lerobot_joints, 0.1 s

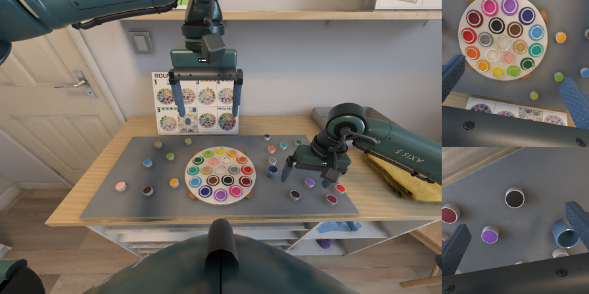R joints 62 62 -59 125 -98 101 -112, 366 -252 930, 0 1 -100, 17 99 1, 110. L joints 120 18 -92 90 -62 97 -107, 415 28 1137, 0 0 -100, 0 100 0, 110. Torso joints 373. Base. Head 0 43. Camera 112 0 1306, 73 0 -68, 0 -100 0
{"right_j1.pos": 61.7, "right_j2.pos": 62.0, "right_j3.pos": -59.4, "right_j4.pos": 125.0, "right_j5.pos": -97.5, "right_j6.pos": 101.2, "right_j7.pos": -111.6, "right_grip.pos": 100, "left_j1.pos": 119.7, "left_j2.pos": 18.2, "left_j3.pos": -91.8, "left_j4.pos": 89.7, "left_j5.pos": -61.7, "left_j6.pos": 97.4, "left_j7.pos": -107.0, "left_grip.pos": 100, "t1.pos": 373.4, "forward.pos": 0.0, "left.pos": 0.0, "turn_left.pos": 0.0, "pan.pos": 0.0, "tilt.pos": 43.2}

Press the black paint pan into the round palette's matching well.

{"right_j1.pos": 61.3, "right_j2.pos": 62.0, "right_j3.pos": -59.6, "right_j4.pos": 125.0, "right_j5.pos": -98.0, "right_j6.pos": 100.9, "right_j7.pos": -111.7, "right_grip.pos": 64, "left_j1.pos": 118.4, "left_j2.pos": 21.1, "left_j3.pos": -92.6, "left_j4.pos": 93.6, "left_j5.pos": -63.0, "left_j6.pos": 95.9, "left_j7.pos": -105.9, "left_grip.pos": 65, "t1.pos": 373.3, "forward.pos": 0.0, "left.pos": 0.0, "turn_left.pos": 0.0, "pan.pos": -0.2, "tilt.pos": 43.1}
